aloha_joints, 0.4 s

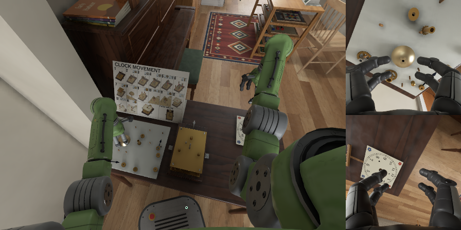R joints 35 22 62 27 58 -145 23, 520 -501 204, 0 0 -100, 100 0 0, 69, tips 18 -43 146, 18 43 147, -18 43 147, -18 -43 147. L joints -4 -17 79 35 40 -119 55, 504 170 53, 0 1 -100, -98 -18 0, 51, tips 18 34 133, 18 -33 133, -18 -33 133, -18 34 133. Torso joints 710. Base. Camera 104 -17 765, 55 -12 -82, -21 -98 0
[-0.066, -0.301, 1.370, 0.616, 0.698, -2.076, 0.954, 0.41, 0.018, 0.034, 0.133, 0.018, -0.033, 0.133, -0.018, -0.033, 0.133, -0.018, 0.034, 0.133, 0.605, 0.390, 1.078, 0.480, 1.014, -2.535, 0.408, 0.55, 0.018, -0.043, 0.146, 0.018, 0.043, 0.147, -0.018, 0.043, 0.147, -0.018, -0.043, 0.147, 0.710, 0.000, 0.000, 0.000]

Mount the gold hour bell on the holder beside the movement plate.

[-0.070, -0.272, 1.281, 0.613, 0.646, -1.980, 0.904, 0.41, 0.018, 0.034, 0.133, 0.018, -0.034, 0.133, -0.018, -0.033, 0.133, -0.018, 0.034, 0.133, 0.605, 0.390, 1.077, 0.480, 1.014, -2.535, 0.408, 0.55, 0.018, -0.043, 0.146, 0.018, 0.043, 0.147, -0.018, 0.043, 0.147, -0.018, -0.044, 0.147, 0.710, 0.000, 0.000, 0.000]
